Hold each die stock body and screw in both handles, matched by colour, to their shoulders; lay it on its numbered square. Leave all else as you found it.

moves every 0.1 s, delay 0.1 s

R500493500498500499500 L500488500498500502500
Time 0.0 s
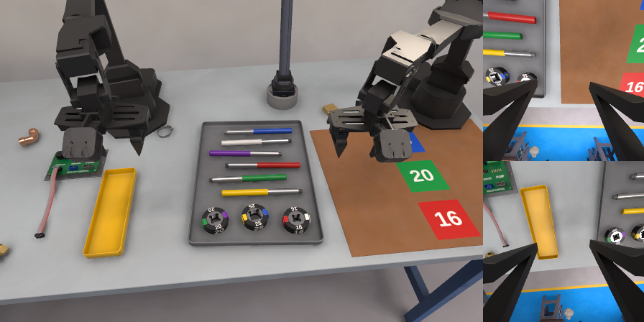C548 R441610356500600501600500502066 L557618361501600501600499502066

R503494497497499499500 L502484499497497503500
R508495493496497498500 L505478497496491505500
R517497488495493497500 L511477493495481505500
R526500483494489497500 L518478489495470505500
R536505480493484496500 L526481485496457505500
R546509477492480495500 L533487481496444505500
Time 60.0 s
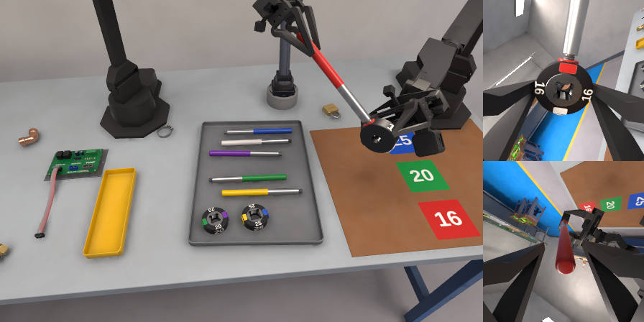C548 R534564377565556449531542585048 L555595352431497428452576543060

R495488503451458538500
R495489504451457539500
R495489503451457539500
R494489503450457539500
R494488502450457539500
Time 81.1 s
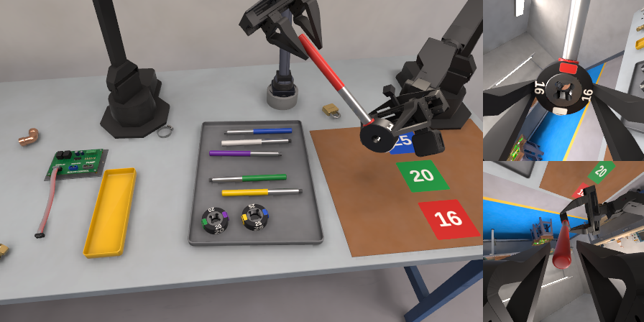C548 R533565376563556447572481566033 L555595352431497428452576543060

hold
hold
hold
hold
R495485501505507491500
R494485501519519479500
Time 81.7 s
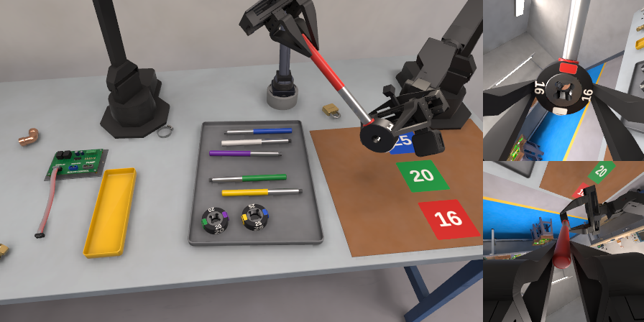C548 R533565376563556447572481566016 L555595352431497428452576543060

R493486501531531468500
R492486500539538462500
R492487501541540460500
R491488501542541460500
R492488501543542459500
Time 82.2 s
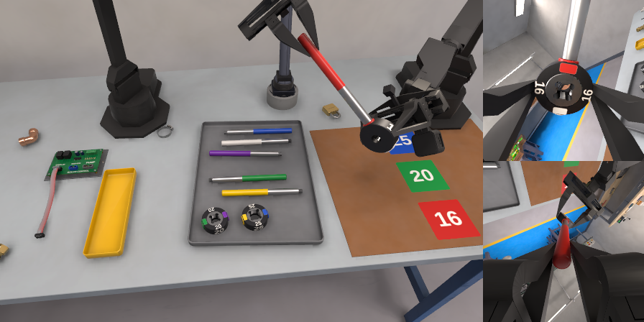C548 R533565376562557446575436519016 L555595352431497428452576543060

R492488502544542459500
R493488503544542458500
R494488504544542458500
R495488504544542458500
R495488505544541458500
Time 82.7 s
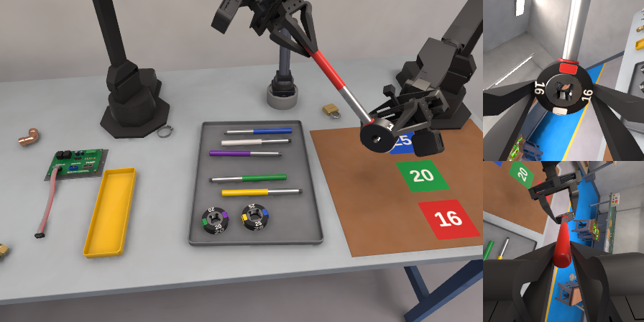C548 R532566376561559446520423439016 L555595352431497428451576544060

R496487505537535464500
R496487504524523475500
R495486503
hold
hold
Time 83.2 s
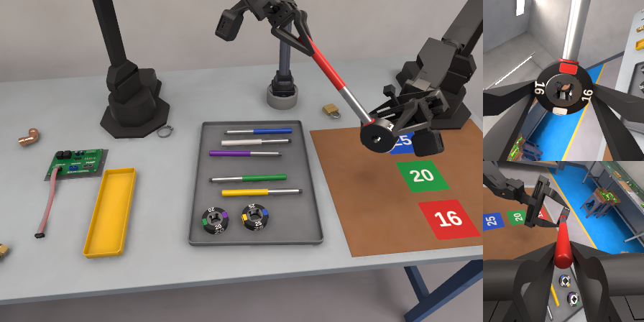C548 R532567377561560448465461415016 L555595352431497428451576544060

R495486502500501496510
R495486502500501496504
hold
hold
R492480503498500497511
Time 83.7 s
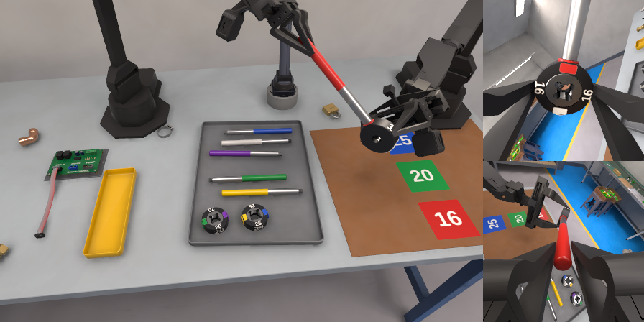C548 R532567377561560448464463414019 L555595352431497428452576543060

R489471507496499497500
R483461513495498497540
R476451519494498496536
R470446524495499495500
R466448527497500495500
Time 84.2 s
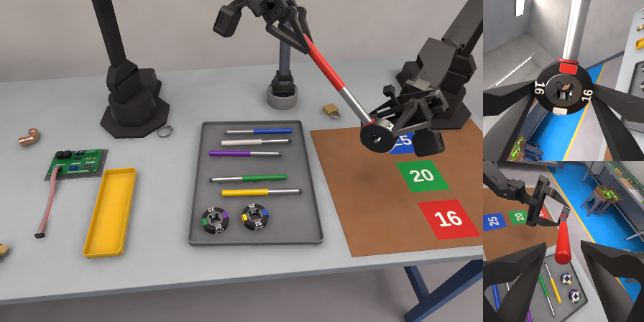C548 R530565379560561448465461414048 L555595352431497428452576543060

R467455525
R471462521
R477470515
hold
R488481507499500497500
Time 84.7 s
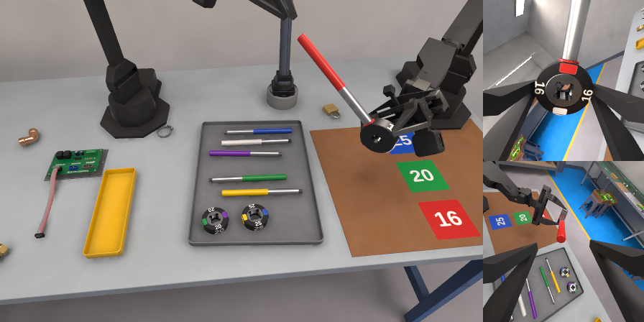C548 R522554386561559448465461415066 L555595352431497428452576543060

hold
R491483505
hold
hold
L505467502493500505500
R493484504498499497467 L508459502489500503500
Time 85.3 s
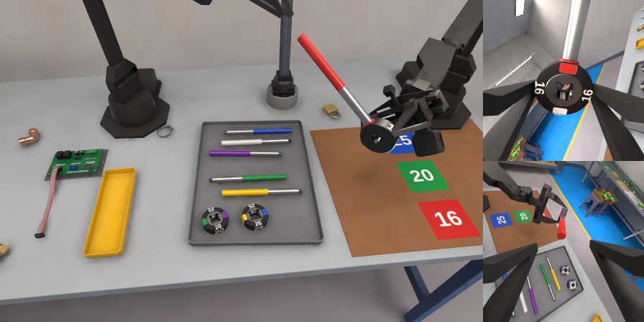C548 R521554387561560448465461415066 L555595352431497428452576543060

R497493504497497501500 L511455500484499499500
R501504503495493507500 L513452497479498495500
R503517504491486514500 L516450494474498489500
R505531504487478523500 L519450491470498484500
R507547505482469531500 L521451489466497481500
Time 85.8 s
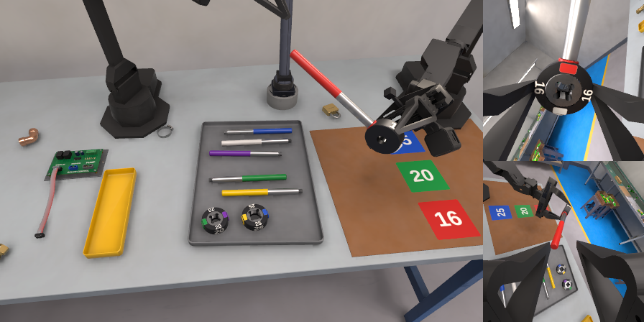C548 R521557387560562449477453415033 L557594350430497429466590529060

R507556506479461537500 L523450488465497479500
R505563509478455541500 L523451488464497478500
R502566511478450542500 L523451488464497477500
R499568513479447541500 L523451489463497476500
R496568514481444540500 L523451489463496476500
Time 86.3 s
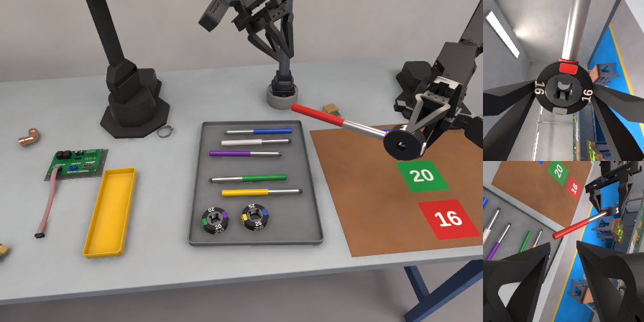C548 R523579390550577460551437442033 L564592344430498429507599491060

R493566515483442538500 L523451490463496476500
R490564517485440537500 L522451490463497476500
R487563519488439535500 L522451491463497476500
R484562520490437533500 L520450491463497475500
R480561521493436531500 L519451493462496475500
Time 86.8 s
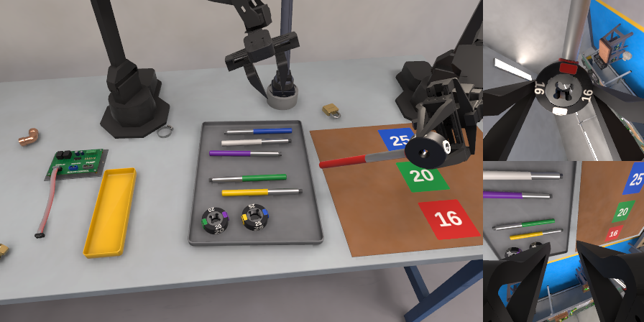C548 R519605396533591474594471520033 L571591339431501428548575454060

R478560522495434529500 L516453495463497475500
R475558523498434526500 L510465499466498476500
R474556524500435524500 L504478503470499477500
R475552523502441519500 L498489506474499480500
R477548522503449515500 L492499509478499483500
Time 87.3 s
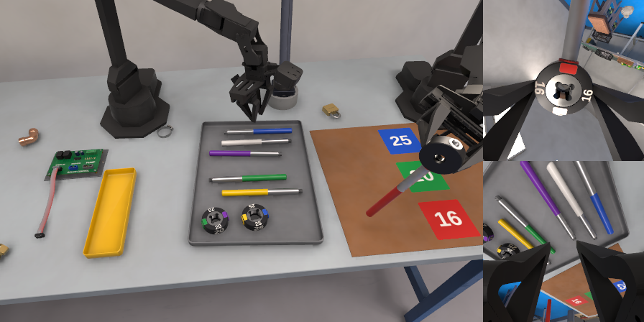C548 R510627403514598489544504590033 L574590336432502427571527435060

R481542519504461511500 L486506514482499486500
R485535516503472507500 L481509517484500488500
R489526512502484504500 L478509521486500490500
R494517508 L477506523486500491500
R497510505 L475505525486499491500
